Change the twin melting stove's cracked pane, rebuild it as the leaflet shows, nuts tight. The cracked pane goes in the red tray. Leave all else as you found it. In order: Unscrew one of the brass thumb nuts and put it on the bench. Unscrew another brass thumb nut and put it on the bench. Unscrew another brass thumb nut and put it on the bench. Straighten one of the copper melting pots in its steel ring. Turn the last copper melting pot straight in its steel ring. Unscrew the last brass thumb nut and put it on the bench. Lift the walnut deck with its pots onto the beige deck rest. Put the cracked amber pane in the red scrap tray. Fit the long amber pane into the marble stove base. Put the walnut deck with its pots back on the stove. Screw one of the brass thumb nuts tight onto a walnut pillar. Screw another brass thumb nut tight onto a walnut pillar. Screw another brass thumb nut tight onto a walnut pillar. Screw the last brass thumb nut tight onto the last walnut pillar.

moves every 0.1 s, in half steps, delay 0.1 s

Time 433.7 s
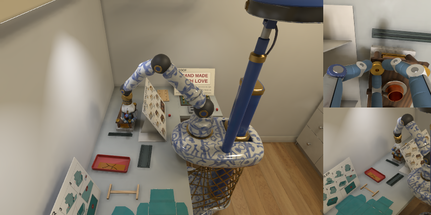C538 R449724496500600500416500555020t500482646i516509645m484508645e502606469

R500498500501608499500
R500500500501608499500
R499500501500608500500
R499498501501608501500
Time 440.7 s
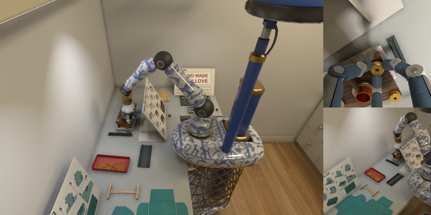C538 R449724496500600500408500460020t500482646i516509646m485508646e505606476

R500500500500606500500
R500500500500606500500
R500500500500604500500
R500500500500604500500
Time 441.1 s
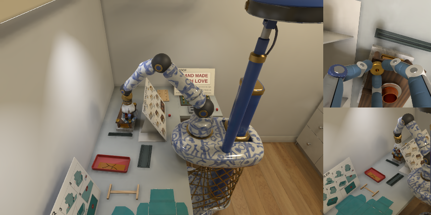C538 R449724496500600500408500539020t500482646i516509646m484508646e503606470

R500500500501606499500
R499500501501606499500
R499500501501604501500
R500500500501604501500
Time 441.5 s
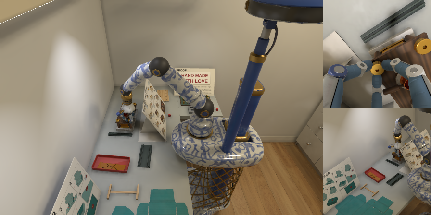C538 R449724496501600500464500593020t500482646i516509646m484509646e500608463

R500500500500602500500
R499500501500584500500t500506497i491499496m507494496
R500500503501558499500t500507497i489500496m507492496e490512474
R500500500501532499500t500505498i492503498m503491497
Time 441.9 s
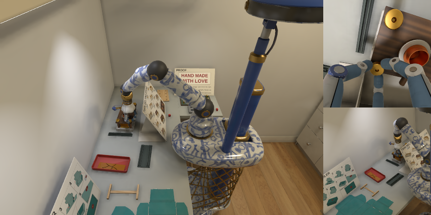C538 R449724496500600500536500593020t500482646i516506645m486512646e498610457

R500500500t500506497m504490497
Rt500507497i490501497m505489496
Rt500508496i490500496m506489495
R500500500500502500500t500510495i487498495m508488494
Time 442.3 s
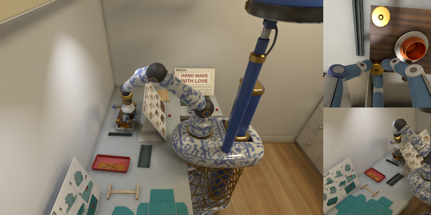C538 R449724496500600500549500587020t500482646i516508646m486511646e497611454

R500500500500518500500t500515492i481494490m515484489
R500500500500538500500t500516491i480493489m516483488
R500500500500558500500t500516492i480494489
R500500500500576500500m515482488
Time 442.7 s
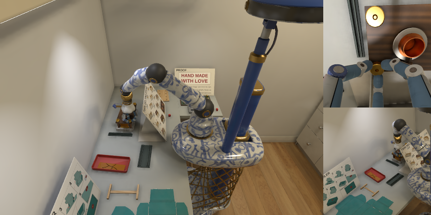C538 R449724496500600500560500580019t500483645i515508645m486511646e497611453

R501498501500584500500
R500498500500582500500i479498490m513479488
R501500499501566499500i479500491m512477488
R501498499501548499500i479501491m511475488
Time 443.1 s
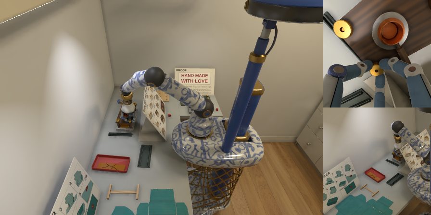C538 R449724496500600500595500532018t500483645i515504645m488514645e495614449

R500498497500526500500m510474488
R499500496t500517491i483500492m509473487
hold
R499500496500500500500i484501493
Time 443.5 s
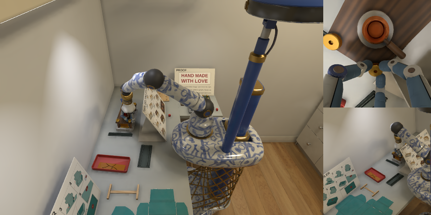C538 R449724497500600500599500510017t500482646i512506644m489514645e494615447

Rt500513494i490498496m510480491
Rt500504498i496500499m504494498
Rt500499500i500501500m499500500
Rt500499500i500501500m498500500
R499500496t500498500i500501499m497499500
Rt500498500i501502499m497499500
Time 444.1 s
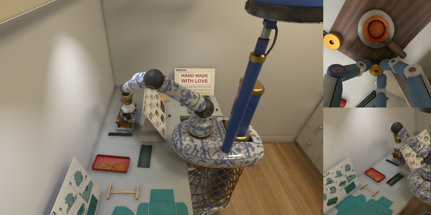C538 R449724497500600500600500510021t500481646i515506645m489517645e494615447

Rt500494500i504504499m494501500
Ri506506501m492499501
Ri507507502m493498501
Rt500498501i504505502m495498501
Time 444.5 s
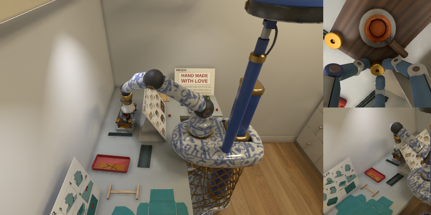C538 R449724496500600500599500510030t500476646i519509645m483516646e494615447

Ri502502501m497498501
hold
hold
R500480500500498500500
R501462504500492500500
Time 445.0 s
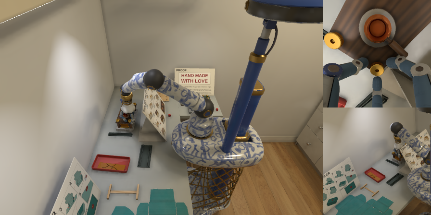C538 R449724496500600500599500510037t500474647i523513647m477513647e494615447

R502450520500474500500
R502448541500454500500
R501466571500446500500
R503488591500444500500
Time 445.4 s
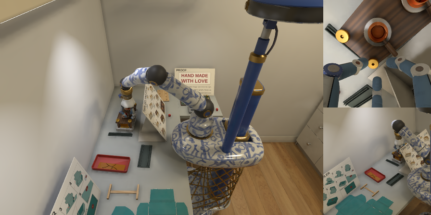C538 R449714501500600500596500529037t500474647i523513647m477513647e498610450

R503500597500446500500
R506500597500448500500
R504500598500448500500
R504500598499448501500
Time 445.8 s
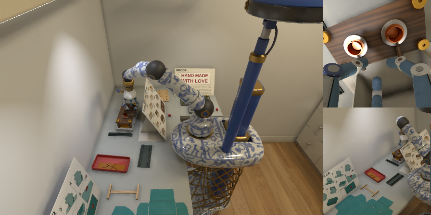C538 R450713521500600500575500566037t500474647i523513647m477513647e496613466

R503502588500452503500
R504500574501460501500
R503500551501472501500
R501500531501484501500
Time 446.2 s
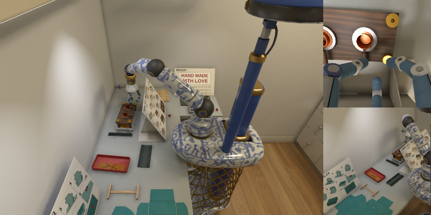C538 R451713541500600500547500588037t500474647i523513647m477513647e496618481

R500500516501492501500
hold
R500498500500500500500
hold
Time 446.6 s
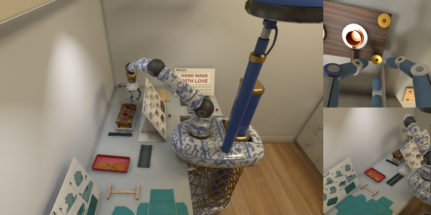C538 R451713545500600500540500592037t500474647i523513647m477513647e496620484

hold
R501514499
R503530500
R503536500
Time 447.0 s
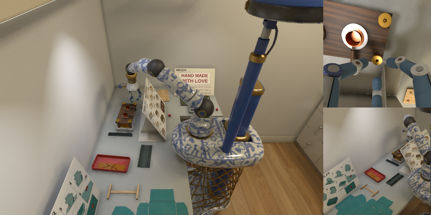C538 R451715545500600500540500592037t500474647i523513647m477513647e496620485

R504534499
R503528497
R501524499
R500520500
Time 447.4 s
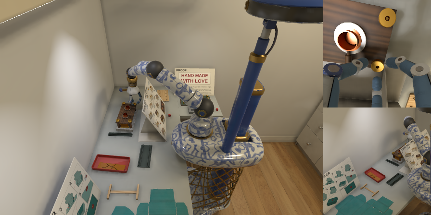C538 R452722545500600500540500592037t500474647i523513647m477513647e494623486

R500514500
R500508500
hold
Rt500499500
hold
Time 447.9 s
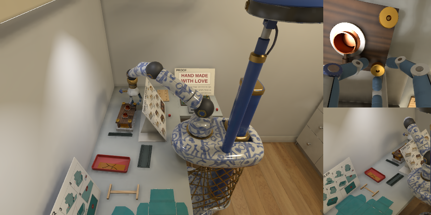C538 R452725545500600500540500592037t500474647i523513647m477513647e494624486

hold
R500500500
R500496500t500501500i498499500m503498499
Rt500507500i493496500m508495499
Rt500511500i490494500m510494500
Rt500506500i495497500m504498500
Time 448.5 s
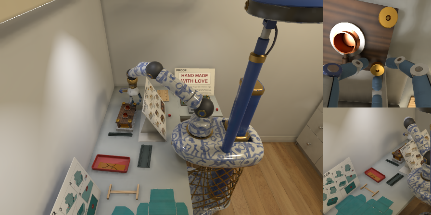C538 R452724545500600500540500592032t500475646i522512647m480512646e494624486

Rt500503499i495497498m505497498
Rt500504497i492496495m509495495
Rt500505497i491495495
hold
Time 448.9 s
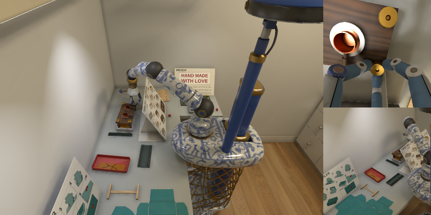C538 R452724545500600500540500592020t500482646i516509646m484509646e494624486

Rt500505498
Rm509495495
hold
R500498500500502500500i491495496
R500498500500514500500e495504491
R500498500500530500500
R500498500500548500500
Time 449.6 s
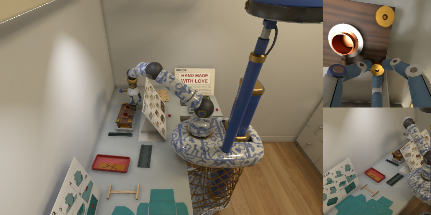C538 R452724545500600500547500588020t500482646i516508646m485509646e493624485

R500498500500560500500
R500498500500554500500t500506497i489499495m507492495
R500498500500538500500
R500498500500520500500i488502495m506489495
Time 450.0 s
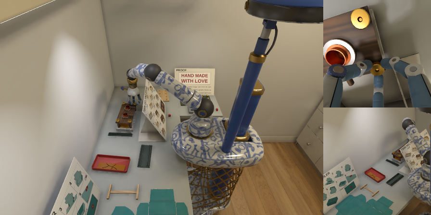C538 R452724545500600500577500564020t500482645i517506646m486511646e492626483

hold
hold
R500498500500522500500t500508497i487499495m508487494
R500498500500548500500t500513494i481495491m515484490
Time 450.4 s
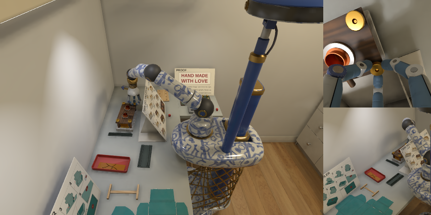C538 R452724545500600500582500558020t500482645i516508645m486510646e491626483

R500498500501572499500t500514493i480494490m516483489
R500500500501590499500i479495489m515483488
R500500497500580500500t500514493i479498490m514480488
R500498497500558500500i479501491m513477488
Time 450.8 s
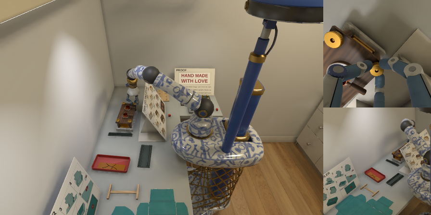C538 R452724545500600500600500505019t500483645i516503645m488514645e489629481

R501498499500532500500i478502490m511476488
hold
hold
R499500499
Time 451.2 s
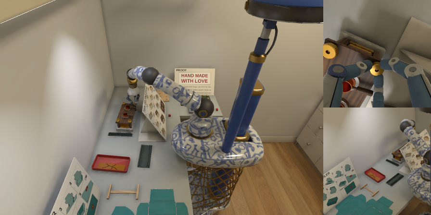C538 R452724545500600500599500486018t500482645i515506645m487511645e488630480

Ri479501490m512477487
Rt500511495i485497494m512484491
Rt500504498i495500498m504494497
Rt500499500i501500500m500501500
Rt500499500i501501500m499500500
Rt500498500i501501500m498500500
Rt500498500i501502500m497500500
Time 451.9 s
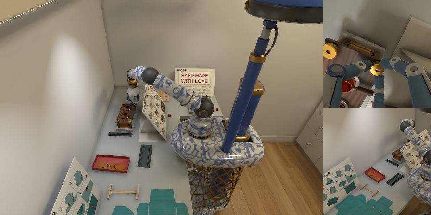C538 R452724545500600500599500486022t500480646i518506645m486513646e488630480

Rt500495500i504504500m494501500
Ri504506500m493501500
Rt500496501i504506501
Rm496500501
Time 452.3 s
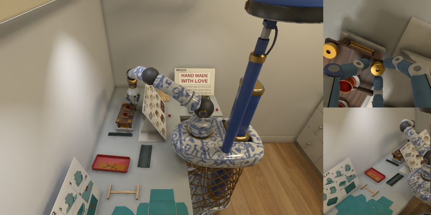C538 R452724545500600500599500486032t500476646i521510645m480514646e488630479

Rt500498501i501502501
hold
hold
R500482500500496500500t500494500i505503500m495502500
R500462497500486500500t500489500i509506500m491505500
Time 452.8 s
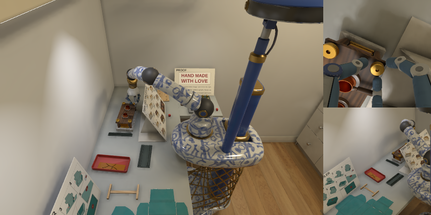C538 R452724545500600500599500486037t500474647i523513646m477514647e488630480

R499452490500456500500t500484500i514508500m486508500
R496450480500426500500t500483500i516509500m484509500
R493458468500410500500t500482500i517509500m483509500e518462481
R491468457500404500500t500482500i517510500m483510500
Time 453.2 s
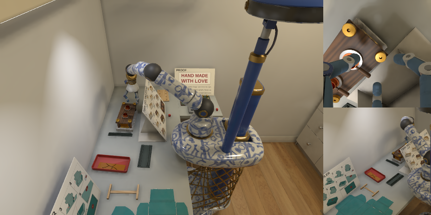C538 R451714542500600500596500527071t500456647i538522647m462522647e492623478

R486472448500402500500t500482500i516510500m483510500
R485474441499402499500t500482500i516510500m484510500
R487474440499402499500t500485500i516509500m484509500
R487474440500402500500t500483499i516509499m484509499
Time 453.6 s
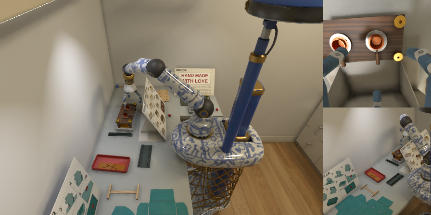C538 R449708530500600500552500585117t500433647i557533647m442534647e496614473

R487474440500402500500m489506499
R485472441499402499500t500492500
R485474441499402499500t500497500i502501500
R487474440497402500500
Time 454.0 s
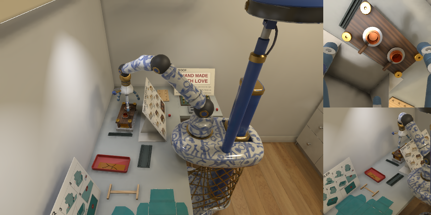C538 R445702517500600501479499598142t500418647i571541646m429541646e502607469

R487474440499404499500
R486474443500408500500
R487478450499420499500
R492482461499436499500
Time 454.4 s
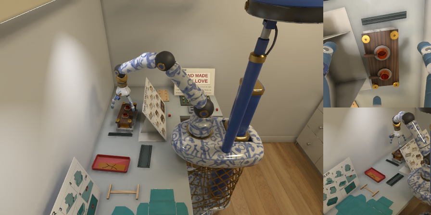C538 R442696504500600501420499559142t500418646i571541646m429541646e507601467

R493488474499456501500
R495494486499474501500
R499498493499488499500
hold
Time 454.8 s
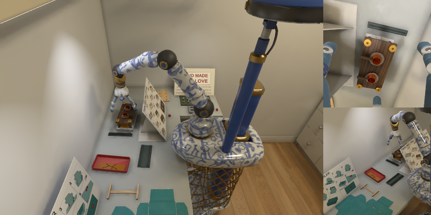C538 R441694499500600500405499533142t500418646i571541646m429541646e509600466

hold
hold
hold
hold
